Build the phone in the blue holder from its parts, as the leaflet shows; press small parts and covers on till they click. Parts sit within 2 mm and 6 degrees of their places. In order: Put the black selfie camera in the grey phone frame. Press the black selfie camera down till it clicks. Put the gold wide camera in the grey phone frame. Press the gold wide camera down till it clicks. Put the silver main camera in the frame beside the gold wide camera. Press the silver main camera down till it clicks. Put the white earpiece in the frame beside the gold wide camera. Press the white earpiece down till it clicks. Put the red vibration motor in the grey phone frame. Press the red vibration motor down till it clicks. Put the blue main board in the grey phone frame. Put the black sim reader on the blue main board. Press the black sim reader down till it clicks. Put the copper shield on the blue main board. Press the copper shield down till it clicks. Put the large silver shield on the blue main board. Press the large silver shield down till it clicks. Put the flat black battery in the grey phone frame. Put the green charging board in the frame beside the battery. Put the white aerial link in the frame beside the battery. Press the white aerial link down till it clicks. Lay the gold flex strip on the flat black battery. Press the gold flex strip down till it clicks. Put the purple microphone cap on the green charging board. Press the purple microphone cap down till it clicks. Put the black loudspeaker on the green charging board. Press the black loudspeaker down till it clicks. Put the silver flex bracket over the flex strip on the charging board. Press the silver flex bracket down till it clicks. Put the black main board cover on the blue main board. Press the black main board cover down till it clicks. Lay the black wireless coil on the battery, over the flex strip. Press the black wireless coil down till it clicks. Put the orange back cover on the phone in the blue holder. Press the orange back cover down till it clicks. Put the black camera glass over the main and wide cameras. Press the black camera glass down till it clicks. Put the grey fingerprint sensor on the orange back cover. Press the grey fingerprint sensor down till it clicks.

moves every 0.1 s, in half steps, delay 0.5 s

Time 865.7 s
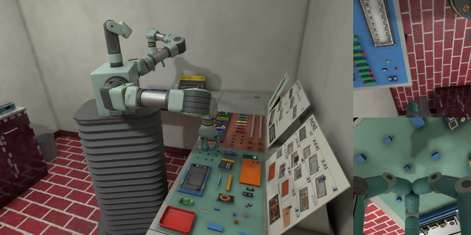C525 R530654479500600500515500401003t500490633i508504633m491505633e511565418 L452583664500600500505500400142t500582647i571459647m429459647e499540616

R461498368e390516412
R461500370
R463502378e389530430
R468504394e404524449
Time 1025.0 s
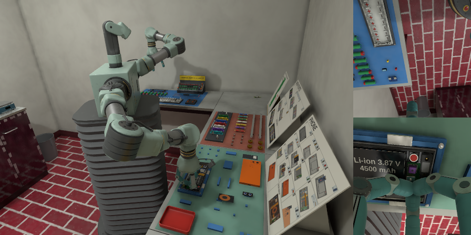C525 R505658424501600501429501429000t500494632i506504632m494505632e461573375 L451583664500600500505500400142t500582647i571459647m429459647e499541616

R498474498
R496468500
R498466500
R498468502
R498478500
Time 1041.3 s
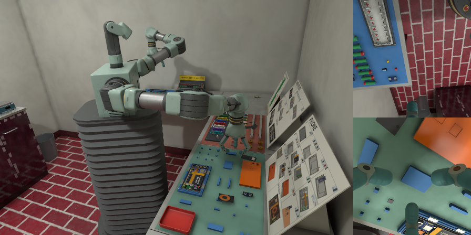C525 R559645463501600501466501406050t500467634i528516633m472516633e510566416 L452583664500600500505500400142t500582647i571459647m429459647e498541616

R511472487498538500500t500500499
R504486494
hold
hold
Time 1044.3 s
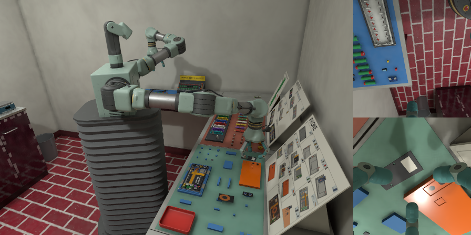C525 R581655466499600495493495400061t500464638i534520642m465520642e520576440 L452583664500600500505500400142t500582647i571459647m429459647e498541616

R495512492t500499500
R496514498
R496510500
R496506498
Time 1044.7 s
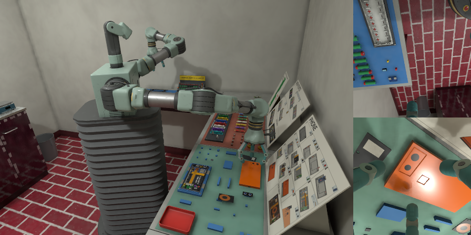C525 R578653455495599484469483406075t500455647i540523646m460523646e519573438 L452583664500600500505500400142t500582647i571459647m429459647e498541616

R496502494
R495500490
R493498486
R493498484
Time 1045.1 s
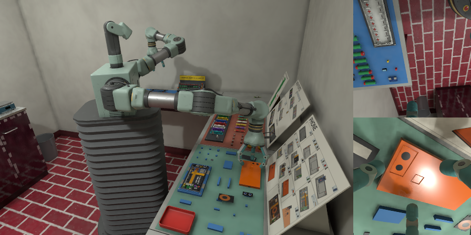C525 R577655454494598482466481408076t500454646i540523646m460523646e519574438 L452583664500600500505500400142t500582647i571459647m429459647e498541616

R491496485
R491498485
R491498487
R493498486
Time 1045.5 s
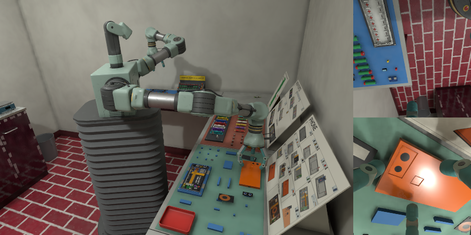C525 R577656453494598482466481408076t500454647i540523646m460523646e519574438 L452583664500600500505500400142t500582647i571459647m429459647e498541616

hold
hold
R498494500
R498490504
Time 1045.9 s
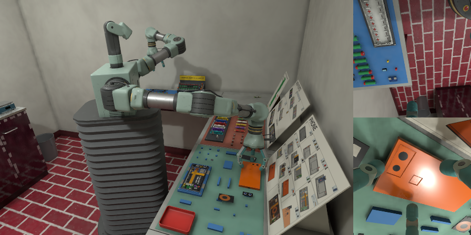C525 R576656451494598482466481408076t500454647i540523646m460523646e518574435 L452583664500600500505500400142t500582647i571459647m429459647e498541616

R501484510
R501480516502498500500t500504498i496498498m504498498
R509488535508484499500t500509493i490494489m510494489
R514500555516470499500t500512488i488493487m511493487
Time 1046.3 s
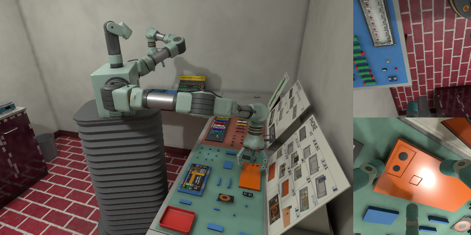C525 R576656450494598482466481408076t500454647i540523646m460523646e518574434 L452583664500600500505500400142t500582647i571459647m429459647e498541616

R519510567520460499500t500511491i496498497m504498497
R517512567522460496500t500505498i497498500m503498500
R514512557520464497500t500498501i498499497m502499497
R511508549516470495500t500497499i498499494m502499494
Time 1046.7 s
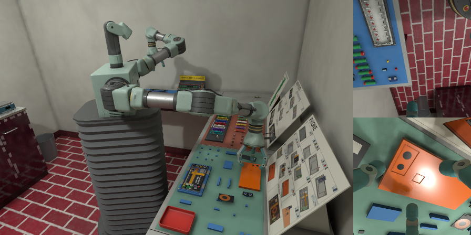C525 R576654451494598482467481408071t500457645i538522645m462522645e518573435 L452583664500600500505500400142t500582647i571459647m429459647e498541616

R509506535512476497500t500500496i499499495m501499495
R506504526510484497500t500503497i501501500m499501500
R503502514506490498500t500504498i496498498m504498498
Rt500501499i499500500m501500500
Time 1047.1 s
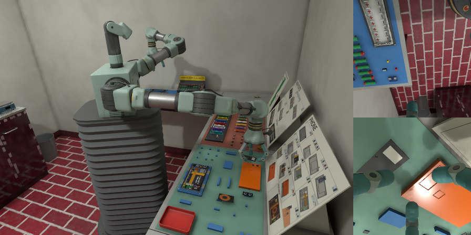C525 R580655463497600492487492401050t500468637i529517638m471517638e519575439 L452583664500600500505500400142t500582647i571459647m429459647e498541616

Rt500501499i497498498m503498498
Rt500500499i502501500m499501500
R496496496i502501501
Ri502501501
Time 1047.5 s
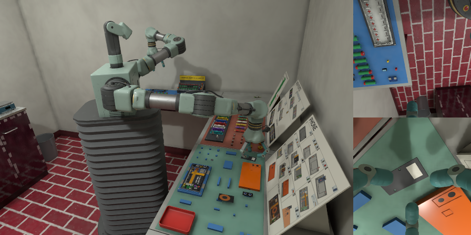C525 R582657469499600499501499400048t500468634i527516633m472516633e520577442 L452583664500600500505500400142t500582647i571459647m429459647e498541616

Rm499500501
R496498498
R496508500
R496520500
R496528500
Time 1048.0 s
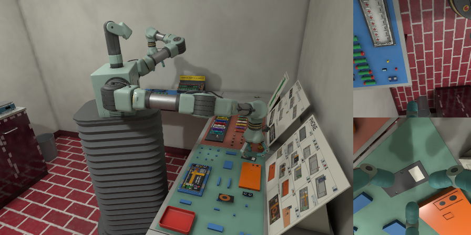C525 R582657470500600500502500400045t500469632i526515632m474515632e520578442 L452583664500600500505500400142t500582647i571459647m429459647e498541616

R496526498
R496518498
R496512498
hold
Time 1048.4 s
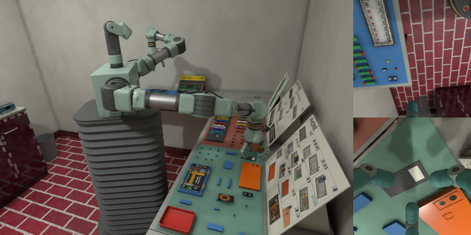C525 R582658470500600500502500400046t500469632i527516632m473515633e520578442 L452583664500600500505500400142t500582647i571459647m429459647e498541616

R496502498
hold
hold
hold
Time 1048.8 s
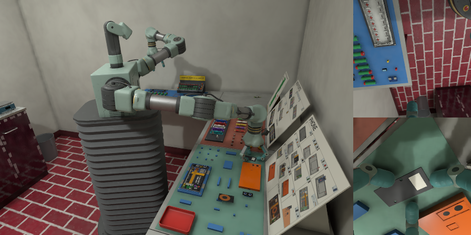C525 R582662470500600500502500400046t500469632i527516632m473515633e520581443 L452583664500600500505500400142t500582647i571459647m429459647e498541616

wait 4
Rm499501500
hold
hold
R496502498i500500501
Rt500499501m500500501
Rt500502500i496498499m504498499
Rt500504499i493496497m507496497
Rt500505498i492495496m508495496
Rt500498500i503501501m497502501
